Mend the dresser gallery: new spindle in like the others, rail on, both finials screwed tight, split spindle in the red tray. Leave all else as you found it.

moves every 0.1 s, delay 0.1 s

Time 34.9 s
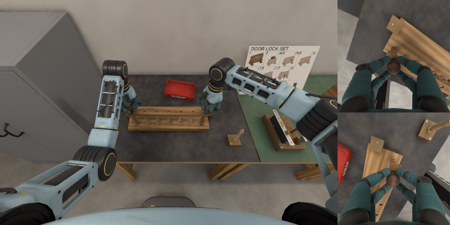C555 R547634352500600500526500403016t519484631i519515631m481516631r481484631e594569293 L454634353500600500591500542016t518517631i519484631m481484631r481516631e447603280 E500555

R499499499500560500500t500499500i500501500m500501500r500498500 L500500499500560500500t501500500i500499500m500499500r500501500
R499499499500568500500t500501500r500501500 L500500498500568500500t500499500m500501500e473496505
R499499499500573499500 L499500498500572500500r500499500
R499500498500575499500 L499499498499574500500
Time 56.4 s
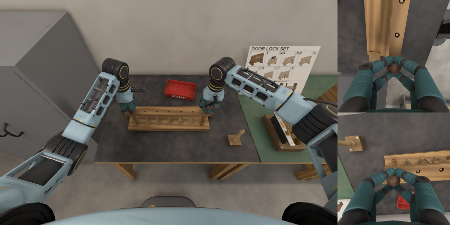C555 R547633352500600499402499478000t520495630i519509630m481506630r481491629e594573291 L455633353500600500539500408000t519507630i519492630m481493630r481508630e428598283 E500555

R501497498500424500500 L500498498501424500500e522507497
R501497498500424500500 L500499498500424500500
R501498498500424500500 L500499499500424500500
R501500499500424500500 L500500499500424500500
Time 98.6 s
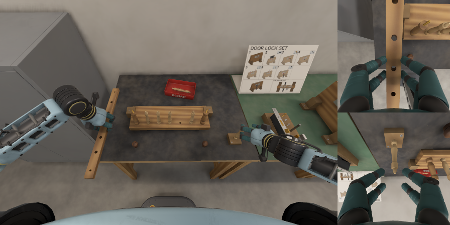C555 R591645327500571571400500501035t519474631i519525631m481525631r481474631e626565233 L433629327501598521600499500023t518520631i519480630m481480630r481519631e384582257 E500555

R496556503501500500500e478559492
R495559501e475556493
R495553499e476546496
R496540498e481533498
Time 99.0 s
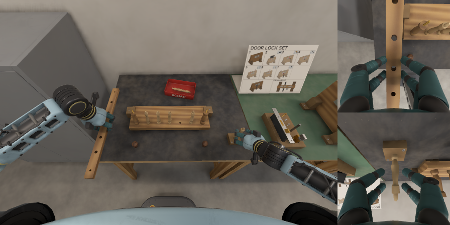C555 R590660328500570571400499501035t519474631i519525631m481525631r481474631e618582230 L433629327501598521600499500023t518520631i519480630m481480630r481519631e383582257 E500555

R497525498e488520499
R499513498499500500500e493511500
Re497504500
hold
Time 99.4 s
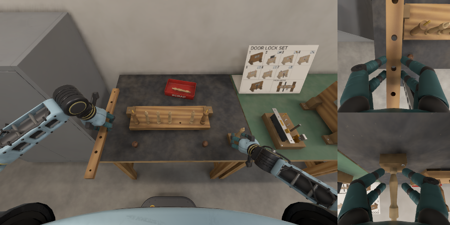C555 R589666328500570571400500500035t519474631i519525631m481525631r481474631e615587230 L433629327501598521600499500023t518520631i519480630m481480630r481519631e384582257 E500555

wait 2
R500500499
Rm500496500r500505500
Rm500490500r500510500
Rm500486496r500515496
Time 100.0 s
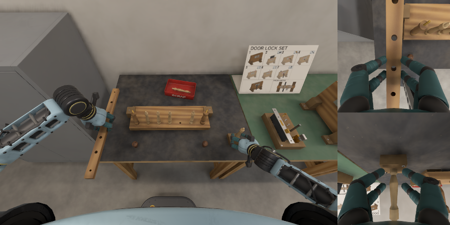C555 R589667328500571571400500501035t519474631i519525631m481524631r481476631e615587230 L433629327501598521600499500023t518520631i519480630m481480630r481519631e384582257 E500555

Rm500486495r500514495
Rm500486495r500514495
Rm500486494r500514494
hold
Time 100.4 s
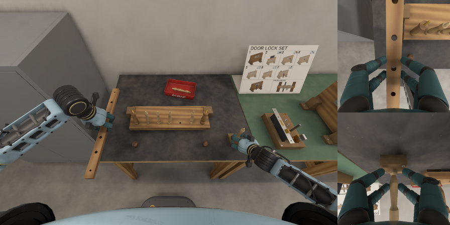C555 R589667328500571571400500501035t519474631i519525631m481515629r481485629e615587230 L433629327501598521600499500023t518520631i519480630m481480630r481519631e384582257 E500555

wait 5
R499499499
hold
hold
hold
R500494499
R500489499
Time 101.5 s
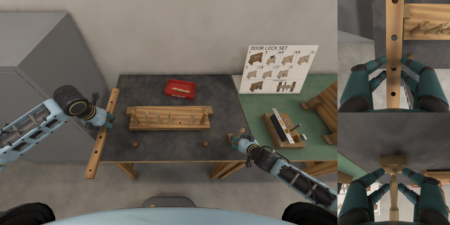C555 R589667328500571571400500501035t519474631i519525631m481515629r481485629e615587230 L433629327501598521600499500023t518520631i519480630m481480630r481519631e384582257 E500555

R500484499
R499480499
R498474499
R493470500
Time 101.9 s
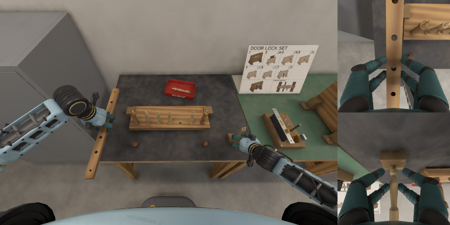C555 R589662328500571571400500501035t519474631i519525631m481515629r481485629e618582230 L433629327501598521600499500023t518520631i519480630m481480630r481519631e384582257 E500555

R477474503
R458482507
R442491510
R432495512
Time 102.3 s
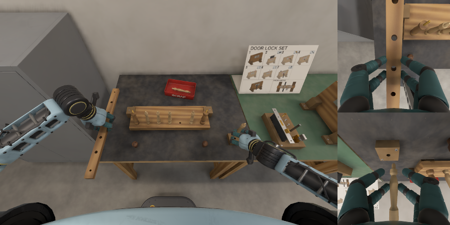C555 R582655329500571571400500501035t519474631i519525631m481515629r481485629e617585232 L433629327501598521600499500023t518520631i519480630m481480630r481519631e383582257 E500555

R427497512500500500500
R425498512
R424498510
R424498508
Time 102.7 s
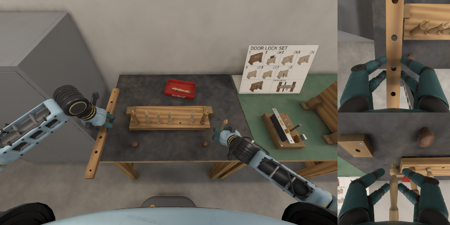C555 R560655333501571570400500501035t519474631i519525631m481515629r481485629e604601237 L433629327501598521600499500023t518520631i519480630m481480630r481519631e384582257 E500555

R424498506
R425499504
R426498504
R429499504
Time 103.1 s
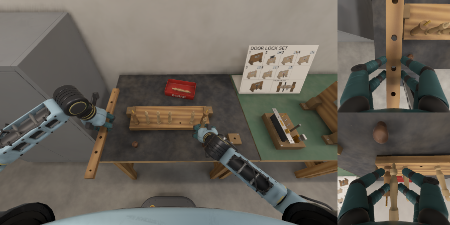C555 R537655336501571570400500501035t519474631i519525631m481515629r481485629e587611242 L433629327501598521600499500023t518520631i519480630m481480630r481519631e384582257 E500555

R442499509
R457499516
R475499524
R488500529
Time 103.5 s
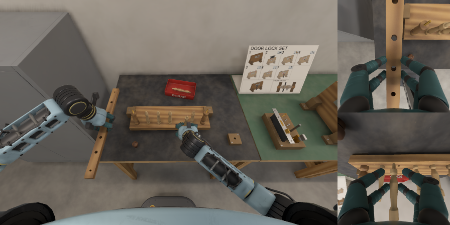C555 R519655340501571571400500501035t519474631i519525631m481515629r481485629e574615249 L433629327501598521600499500023t518520631i519480630m481480630r481519631e384582257 E500555

R496502530
R500503526
R501504518
R501505509
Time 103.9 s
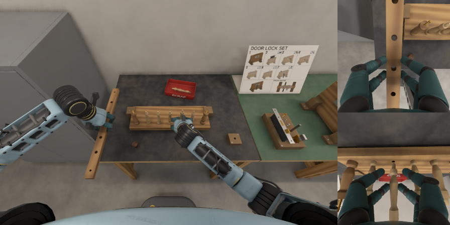C555 R517656349501571570400500501035t519474631i519525631m481515629r481485629e570614255 L433629327501598521600499500023t518520631i519480630m481480630r481519631e384582257 E500555

R501505503
R501504500
hold
R501501499
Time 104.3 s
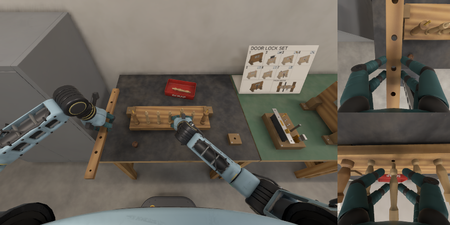C555 R517657350501571571400500501035t519474631i519525631m481515629r481485629e570614256 L433629327501598521600499500023t518520631i519480630m481480630r481519631e384582257 E500555

hold
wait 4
R502500499
hold
hold
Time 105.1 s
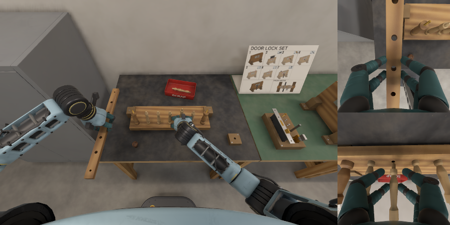C555 R517657350501571570400500501035t519474631i519525631m481515629r481485629e570614256 L433629327501598521600499500023t518520631i519480630m481480630r481519631e384582257 E500555

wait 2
R502501499
R502503499
R502506499
R501507499
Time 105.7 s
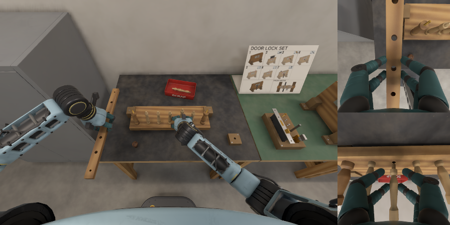C555 R518659350501571571400500501035t519474631i519525631m481515629r481485629e570614256 L433629327501598521600499500023t518520631i519480630m481480630r481519631e384582257 E500555

R501507499499500500500
R501507499
R501507499
R501507499500500500500
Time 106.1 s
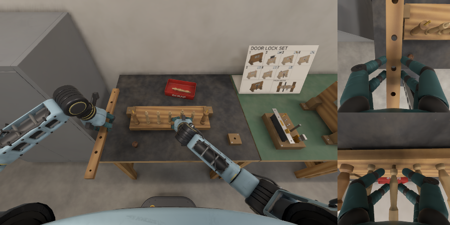C555 R518661350501571570400500501035t519474631i519525631m481515629r481485629e569614256 L433629327501598521600499500023t518520631i519480630m481480630r481519631e384582257 E500555

R501508499
R501507499
hold
hold
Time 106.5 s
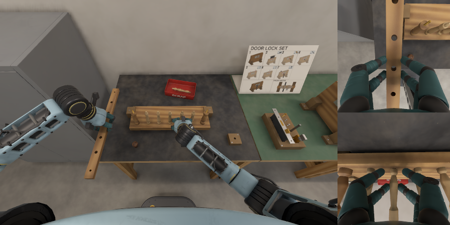C555 R518663350501571570400500501035t519474631i519525631m481515629r481485629e569614256 L433629327501598521600499500023t518520631i519480630m481480630r481519631e384582257 E500555

R501501499 Lt501478491i499535480m499537478r499462475
hold
hold
hold
Rm500490496r500510496 L516499505499510501500
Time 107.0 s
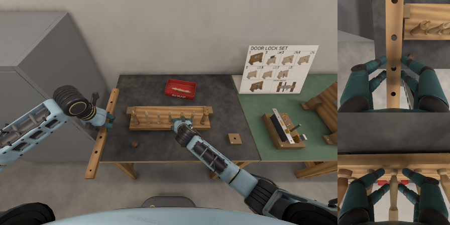C555 R518664350501571570400500501035t519474631i519525631m481515629r481485629e569614256 L433629327501598521600499500024t519520631i519480630m481480630r481519631e384582257 E500555

Rm500497499r500504499 L531499511498519501500
Rt500499500i500501500m500501500r500499500 L543499516497527502500
Rt500496500i500504500m500503500r500497500 L549499519497530502500
Rt500494500i500506500m500505500r500495500 L550498519498532501500
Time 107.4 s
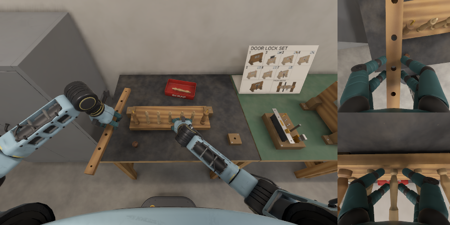C555 R518664350501571570400500501039t519472631i519527631m481518629r481483630e569614256 L445629332504599516596500472024t519520631i519480630m481480630r481519631e391587266 E500555

Rt500497500i500504500m500513501r500487501 L550498519498532501500
R501498496 L550498518499532500500
R502497492i500501500m500509501 L550499518499532500500
R502494484 L550499518500533499500
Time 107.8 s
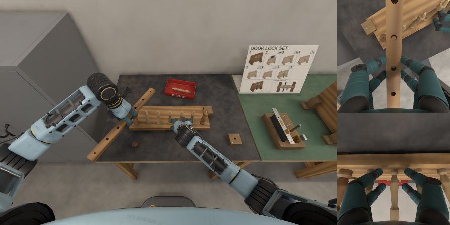C555 R518663350501571570400500501044t519470631i519530631m481528630r481472631e569614255 L459629337508599512583500445023t519520631i519480630m481480630r481519631e402590277 E500555

R502492476m500502501 L550499519500532499500
R503490470 L550498519500532499500
R505490469499498498500 L550498518500532499500
R510490473494491492500 L550498518501532498500
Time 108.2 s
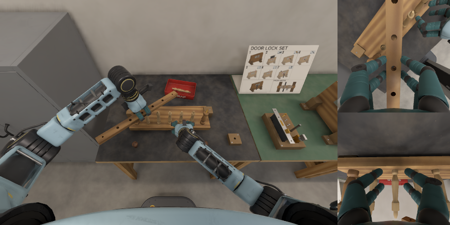C555 R519660341500572570400501500044t519470631i519530631m481530631r481470631e572615249 L476629344513599507556498417023t519520631i519480630m481480630r481519631e414589287 E500555

R516491478489483485500 L549499519501532497500
R521492483484476481500 L549499519502532497500
R524493486482472479500 L549500519502532497500
R526493488481470479500 L548500518503531496500
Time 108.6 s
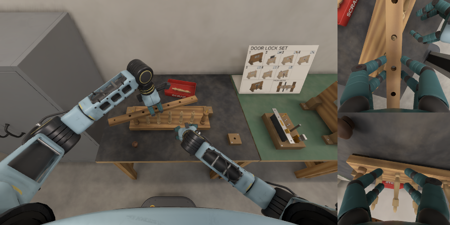C555 R525658335500582558405518475044t519470631i519530631m481530631r481470631e581612251 L491630350517598502524498403024t519520631i519480630m481480630r481519631e427586294 E500555

R527493488480468480500 L544502517502530496500
R528493488480467481500 L532509512502521497500
R528493489480466483500 L519516507502512498500
R527493489480465485500 L508516502
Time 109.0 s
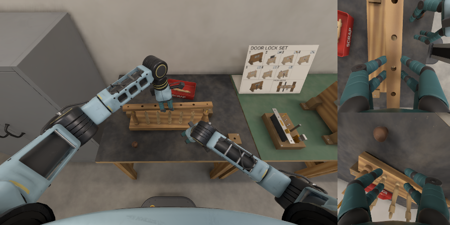C555 R533657331500592540425526440044t519470631i519530631m481530631r481470631e589606258 L501633354520598499502499400024t519520631i519480630m481480630r481519631e438583298 E500555

R526493489479464487500 L502511500
R526493489479463489500
R527493489479463491500
R528493489480463494500
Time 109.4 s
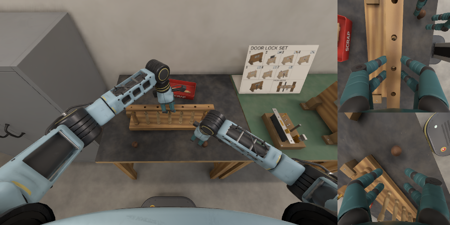C555 R540655328500598522452519414044t519470631i519530631m481530631r481470631e596600264 L502635354521598500501500400024t519520631i519480630m481480630r481519631e439583297 E500555

R527496489481464496500
R522508491484470497500
R516521493487477498500
R509522495492486499500
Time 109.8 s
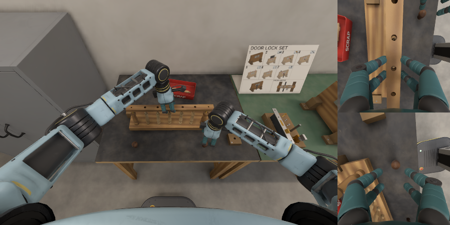C555 R547657324500600503485503401044t519470631i519530631m481530631r481470631e600595267 L502635354521598500501500400024t519520631i519480630m481480630r481519631e438584297 E500555

R504515497
hold
R500502499
hold
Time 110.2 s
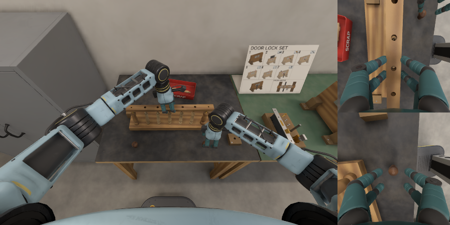C555 R549661324500600500491500400044t519470631i519530631m481530631r481470631e599595267 L502635354521598500501500400024t519520631i519480630m481480630r481519631e438584297 E500555

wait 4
R499499499
R498499499 L498499499
hold
hold
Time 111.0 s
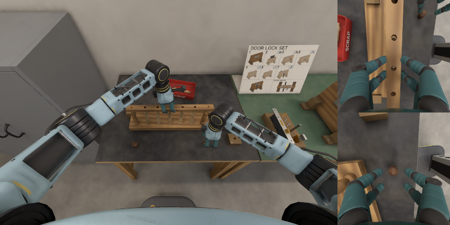C555 R548661324500600500491500400044t519470631i519530631m481530631r481470631e599596267 L502635354521598500501500400024t519520631i519480630m481480630r481519631e438584297 E500555

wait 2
L499500498500501500500
L498502497499501499500
L498504497
L498506498
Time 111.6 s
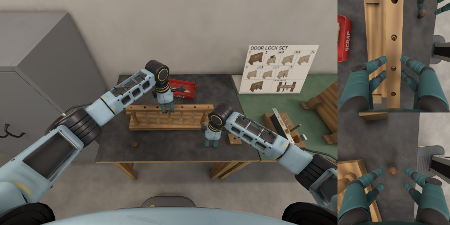C555 R548661324500600500491500400044t519470631i519530631m481530631r481470631e599596267 L501636354521598499501499400024t519520631i519480630m481480630r481519631e438584297 E500555

L499506498
L499507499
L499507499
L499507499
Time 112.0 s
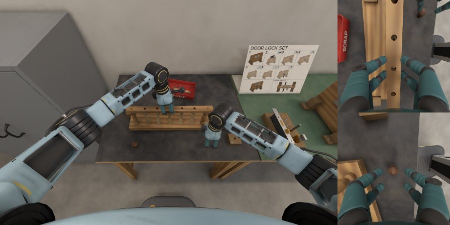C555 R548661324500600500491500400044t519470631i519530631m481530631r481470631e599596267 L501638354521598499501499400024t519520631i519480630m481480630r481519631e439585297 E500555

L499506498
L499506498
L499507499
L499507499
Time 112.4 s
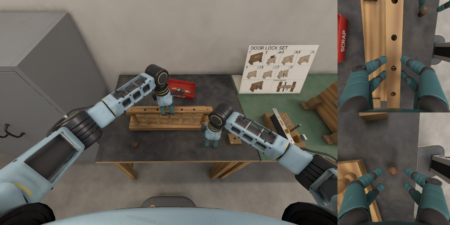C555 R548661324500600500491500400044t519470631i519530631m481530631r481470631e599596267 L501640354521598499500499400024t519520631i519480630m481480630r481519631e439585296 E500555

L499507499
L499507498
L499505498
hold
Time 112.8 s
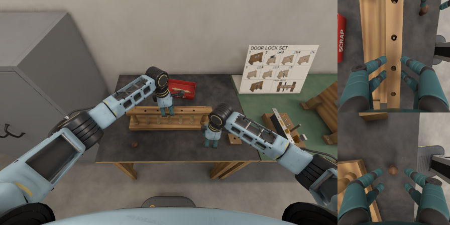C555 R548661324500600500491500400044t519470631i519530631m481530631r481470631e599596267 L501643354521598499500499400024t519520631i519480630m481480630r481519631e439586296 E500555

L499501499
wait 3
Lt500488496i500520492m500520491r500478490
L499499499t500499500i500499500m500499500r500499500
L500498499t500502500i500498500m500498500r500502500
Lt500504500i500496500m500496500r500504500
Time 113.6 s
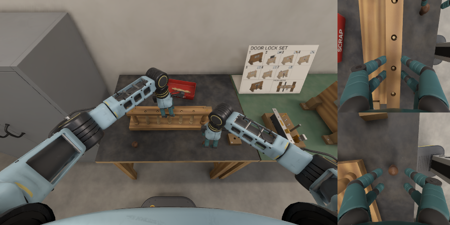C555 R548661324500600500491500400044t519470631i519530631m481530631r481470631e599596267 L501643354521598499500499400027t519521631i519478631m481477631r481521631e440586296 E500555

L500497499t500509500i500492500m500492500r500510500
L499497499t500510500i500491500m500491500r500510500
L499495498t500507500i500494500m500494500r500507500e498496503
L499491498t500502500
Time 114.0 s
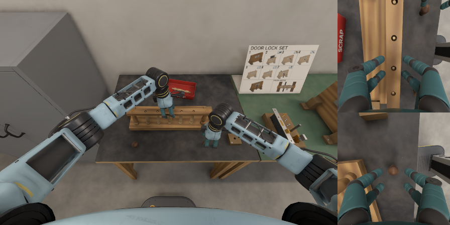C555 R548661324500600500491500400044t519470631i519530631m481530631r481470631e599596267 L501642354521598499501499400045t519531631i519470631m481470631r481530631e439586296 E500555

L497475498
L494460496500499500500
L485460489498490502500
L474471482496480504500
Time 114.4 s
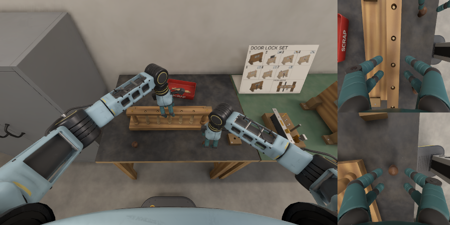C555 R548661324500600500491500400044t519470631i519530631m481530631r481470631e599596267 L500633353521598499503499400045t519530631i519469631m481469631r481531631e435583297 E500555

L465485475494471505500
L459494471493466506500
L456498470493464506500
L455500469494464507500
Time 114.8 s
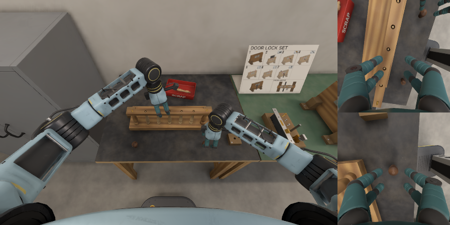C555 R548661324500600500491500400044t519470631i519530631m481530631r481470631e599596267 L490630346517599500530495405045t519530631i519469631m481469631r481531631e425587293 E500555

L455501469495463507500e464509479
L455502468495463507500
L455502468496463507500
L455503468496463506500
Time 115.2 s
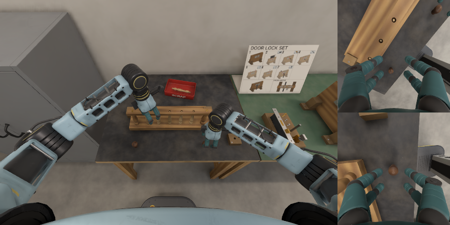C555 R548661324500600500491500400044t519470631i519530631m481530631r481470631e599596267 L475630336509600500568494427045t519530631i519469631m481469631r481531631e413590286 E500555

L456504469497463506500
L458508471497463506500
L464516474498467506500
L470526479498473505500
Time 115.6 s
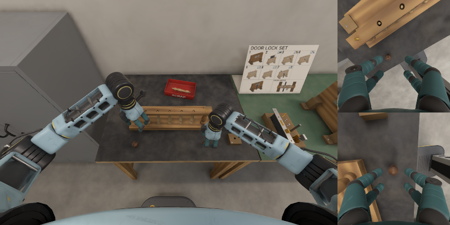C555 R548661324500600500491500400044t519470631i519530631m481530631r481470631e599596268 L462632328504600500591497459045t519530631i519469631m481469631r481531631e404592277 E500555

L478540485499482504500
L486552489
L492563493
L496566496
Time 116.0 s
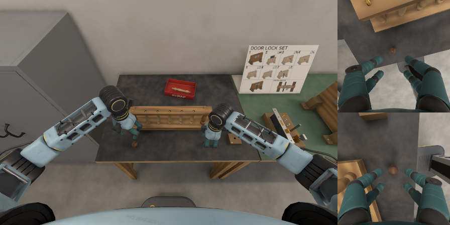C555 R548661324500600500491500400044t519470631i519530631m481530631r481470631e599596268 L456647324500600499596499474045t519530631i519469631m481469631r481531631e402595270 E500555

L498553497
L499534498
L500517498
L500508499
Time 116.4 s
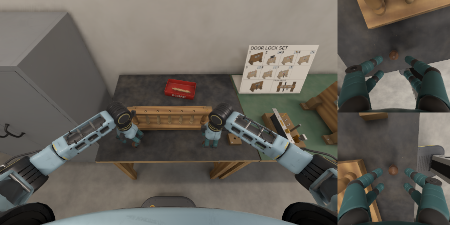C555 R548661324500600500491500400044t519470631i519530631m481530631r481470631e599596268 L456660324500600499597500474045t519530631i519469631m481469631r481531631e404598268 E500555

hold
hold
L500500499
hold
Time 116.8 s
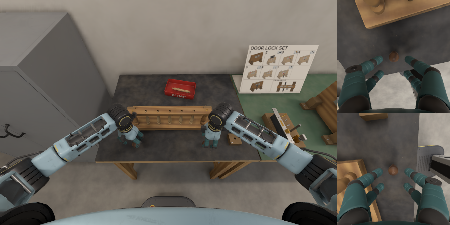C555 R548661324500600500491500400044t519470631i519530631m481530631r481470631e599596268 L456661324500600500596500474045t519530631i519469631m481469631r481531631e404599268 E500555

hold
hold
hold
L501500499
Le500498503
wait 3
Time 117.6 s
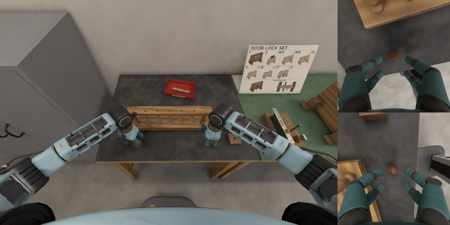C555 R548661324500600500491500400044t519470631i519530631m481530631r481470631e599596268 L456661324500600500596500474045t519530631i519469631m481469631r481531631e404598268 E500555

hold
R500513499t500506500i500494500m500494500r500505500 L500512501t500494500i500506500m500505500r500494500
R499525500t500503500i500497500m500496500r500503500 L500524501t500488500i500512500m500511500r500488500
R499530500t500511497i500483496m500483495r500516496 L500529501m500511500
R499526500t500505500i500495500m500495500r500504500 L500526500t500497499i500506499m500506499r500494499
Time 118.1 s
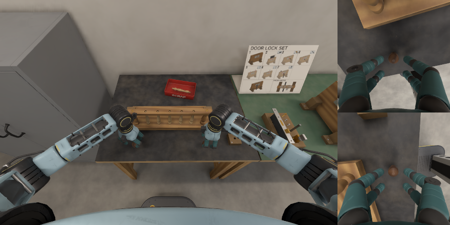C555 R548667324500600499491499400034t519475631i519525630m481524631r481475630e597597268 L456667324500600499596500474027t519521631i519478631m481477631r481522631e405600268 E500555

R500521499i500496501m500496501r500503501 L500521499501500500500t500489496i500518494m500518494r500482493
R500518498t500502502i500499502m500499502r500501502 L499518499t500497499i500505499m500504499r500494498
R500513498t500503501 L500513499t500488497i500516494m500516495r500483494
Rt500507498i500490497m500489497r500510498 L500507499t500505502i500495503m500494503r500506503
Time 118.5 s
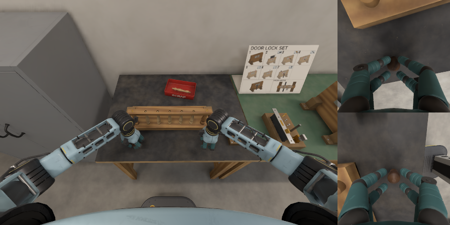C555 R548673324500600499491499400024t519480631i519520631m481519631r481480631e596599267 L456673324500600500596500474009t519514629i519489628m481488628r481511628e407601267 E500555

Rt500517493i500475489m500475489r500524490 Lt500505502i500492503m500494503r500509504
Rt500499500i500501500m500501500r500500501 Lt500508503i500489504m500490504r500512504
Rt500495502r500494502 Lt500503501m500495502
Rt500492503i500512504m500514505r500489504 Li500498501m500498501r500502501
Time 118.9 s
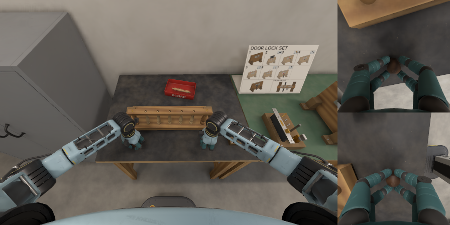C555 R548674324500600500491500400008t519486629i519511628m481509628r481489629e595599267 L456674324500600500596500474021t519519631i519482631m481482631r481519631e407601267 E500555

Lr500499500
Rt500504500i500497501m500497501r500504501 Lt500495500i500506500m500506500r500494500
Rr500506500
Rt500506500m500493500 Li500506499r500494499
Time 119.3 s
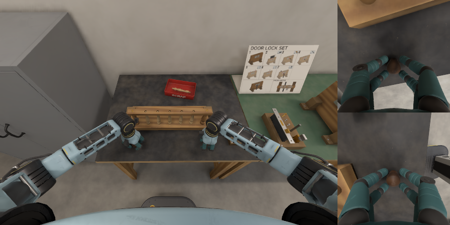C555 R548674324500600500491500400019t519483631i519518631m481518632r481483632e595599267 L456674324500600500596500474018t519517631i519483632m481483631r481517631e407601267 E500555

Rt500505500i500494499m500493499r500507499 Lt500495500i500506500m500506500r500494500
Rt500505500i500494500m500494500r500506500 Lt500495500i500506500m500506500r500494500
Rt500505500m500494500r500506500 Lt500495500i500505500m500506500r500495500
Rt500501499i500498499m500498499r500502499 Lt500499500i500502500m500502500r500499500
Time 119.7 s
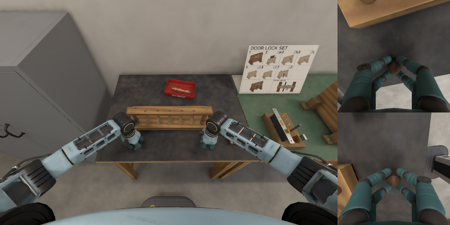C555 R548674324500600500491500400006t519489631i519512632m481511632r481490632e595599267 L456674324500600500596500474006t519511631i519489632m481490632r481511632e407601267 E500555

Rt500504498i500494497m500493497r500506497 Lt500497498i500506497m500506497r500494497
Rm500493496 Lt499496498i500507497m500507497r500493497
Rm500494497 Li500507497m500506497
R500498499m500496498 L500498499
